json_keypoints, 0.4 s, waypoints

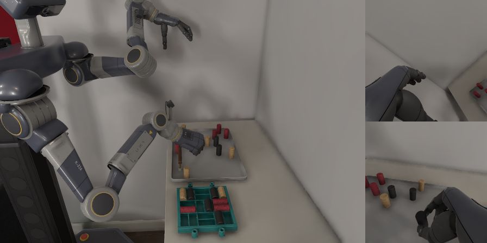R 542 8 931, 14 48 -87, 97 -23 3, 8, tips 15 30 124, 15 62 125, 7 44 66, -10 41 59, -22 40 53. L 490 304 1287, 31 8 -95, -95 12 -30, 96, tips 15 12 123, 21 -106 124, 4 -106 125, -13 -107 122, -28 -104 102. Base. Camera 464 -827 1471, 3 89 -45, 100 -5 -2
{"right": {"points": [524.6, -49.3, 1035.4, 527.8, 11.4, 931.0, 555.2, 4.9, 931.8], "thumb": [14.7, 29.7, 124.0], "index": [15.4, 62.0, 125.3], "middle": [6.9, 43.9, 66.0], "ring": [-9.8, 40.7, 58.5], "little": [-21.5, 40.4, 52.8]}, "left": {"points": [452.5, 294.0, 1401.0, 434.9, 311.3, 1270.0, 544.6, 296.8, 1304.7], "thumb": [15.1, 12.0, 123.1], "index": [21.1, -105.7, 124.2], "middle": [4.0, -106.2, 125.3], "ring": [-12.5, -106.9, 121.5], "little": [-28.1, -104.4, 102.2]}, "base": [0.0, 0.0, 0.000]}

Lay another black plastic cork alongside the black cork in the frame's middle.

{"right": {"points": [527.8, -84.7, 1052.8, 528.9, -78.0, 932.6, 548.6, -81.3, 934.3], "thumb": [15.3, 37.0, 122.3], "index": [16.3, 55.5, 123.6], "middle": [6.9, 45.0, 64.2], "ring": [-9.8, 41.6, 57.6], "little": [-21.3, 40.9, 52.3]}, "left": {"points": [453.1, 292.7, 1401.5, 434.8, 310.8, 1270.7, 544.7, 296.0, 1304.7]}, "base": [0.2, -0.3, 0.000]}
